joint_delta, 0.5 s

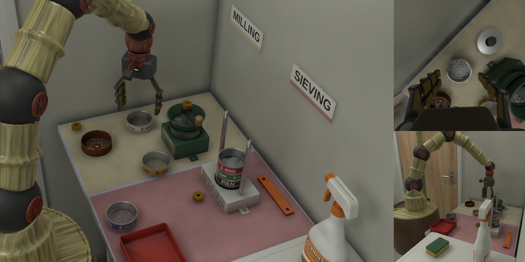R joints -38 19 26 85 0 50 -6, 508 372 77, 0 0 -100, 69 -72 0, 100. Torso joints 122. Camera -75 -809 1088, 43 64 -64, 86 -51 7

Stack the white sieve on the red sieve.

R499521514497500469504500
